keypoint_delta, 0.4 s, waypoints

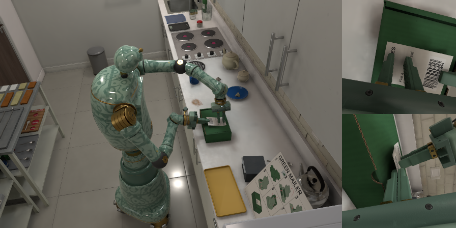R 127 1181 1252, 98 20 7, 20 -98 1, 0. L 212 1184 1251, 3 96 -28, -100 1 -7, 19. Base. Camera 1273, -6 66 75, 100 8 0

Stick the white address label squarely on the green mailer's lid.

R500500500499511500503487500 L500504500505499500496499500 B500500500
